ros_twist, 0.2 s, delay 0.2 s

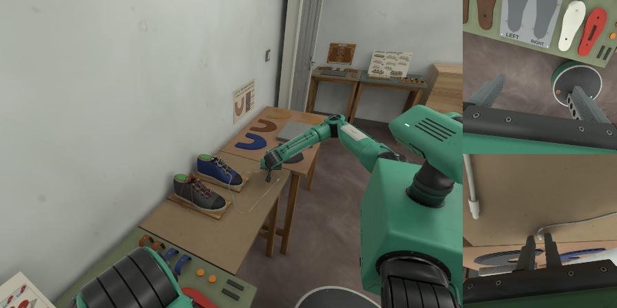R 568 -468 20, 22 -63 -75, 95 32 1, 15. L 456 533 367, 0 0 -100, 0 -100 0, 110. Base. Camera 314 599 817, 35 -76 -54, -91 -41 -2

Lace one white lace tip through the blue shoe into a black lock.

right_twist: {linear: {x: 0.000, y: 0.004, z: 0.000}, angular: {x: -0.07, y: -0.03, z: 0.00}}
right_gripper: {position: 0.015}
left_twist: {linear: {x: 0.000, y: 0.000, z: 0.000}, angular: {x: 0.00, y: 0.00, z: 0.00}}
left_gripper: {position: 0.110}
cmd_vel: {linear: {x: 0.000, y: 0.000}, angular: {z: 0.00}}
